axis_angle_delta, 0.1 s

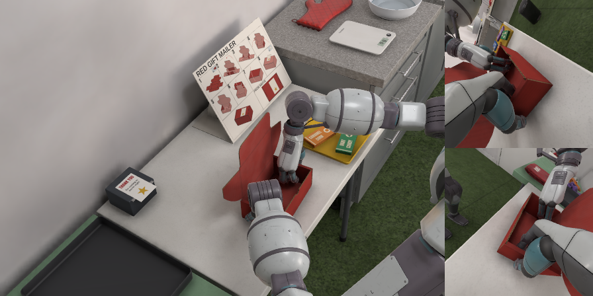R 608 -123 32, 1 -24 -97, -4 97 -25, 4, tips 19 45 152, 31 68 154, 5 70 153. L 635 84 38, 49 15 -86, -6 99 14, 22, tips 21 -34 153, 30 -78 155, 6 -74 155. Base. Camera 22 942 1338, 46 -55 -69, -81 -58 -8

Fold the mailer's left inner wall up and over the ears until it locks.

right position: 0.0 -0.1 -0.5; rotation: -1.00 0.02 0.05 0.6; gripper: 0.0; thumb: 0.5 3.6 -1.6; index: -0.2 -1.9 -0.8; middle: 0.1 -0.9 -0.3
left position: 0.1 0.3 -0.1; rotation: -0.99 -0.13 0.00 1.6; gripper: 1.9; thumb: 0.0 -0.2 0.0; index: 0.0 0.2 0.0; middle: 0.0 0.1 0.0
base: 0.0 0.0 0.0
